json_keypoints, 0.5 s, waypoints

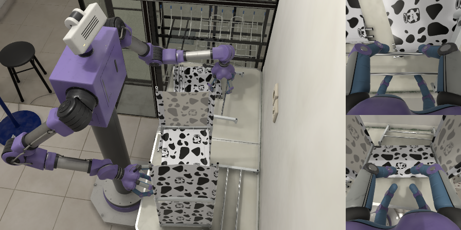R 328 -260 104, 84 12 -53, -27 -75 -60, 60, tips 0 -40 179, 40 0 179, 0 40 178, -40 0 179. L 577 461 86, -1 0 -100, -69 73 1, 112, tips 0 67 179, 65 2 179, -1 -65 179, -65 0 179. Camera 632 -1008 1743, -15 58 -80, 98 19 -4
{"right": {"points": [227.0, -275.3, 166.9, 338.6, -230.4, 127.8, 317.4, -290.5, 79.7], "thumb": [0.0, -39.6, 178.7], "index": [39.9, 0.1, 179.0], "middle": [0.1, 39.8, 178.4], "ring": [-39.7, 0.0, 178.8]}, "left": {"points": [578.7, 461.2, 206.1, 531.8, 508.7, 86.5, 622.4, 412.7, 85.7], "thumb": [0.0, 66.9, 178.7], "index": [64.9, 1.6, 178.7], "middle": [-0.9, -64.7, 178.6], "ring": [-64.8, -0.4, 178.7]}}

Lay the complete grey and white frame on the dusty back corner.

{"right": {"points": [227.2, -275.2, 166.9, 338.7, -230.3, 127.7, 317.6, -290.1, 79.9], "thumb": [0.0, -39.3, 178.7], "index": [40.0, 0.1, 178.9], "middle": [-0.2, 39.1, 178.4], "ring": [-39.8, 0.2, 178.7]}, "left": {"points": [656.1, 538.8, 196.7, 617.1, 582.2, 76.6, 695.7, 495.5, 76.8], "thumb": [0.0, 59.0, 177.8], "index": [54.6, -5.3, 177.5], "middle": [5.8, -55.5, 177.5], "ring": [-52.8, 7.3, 176.7]}}
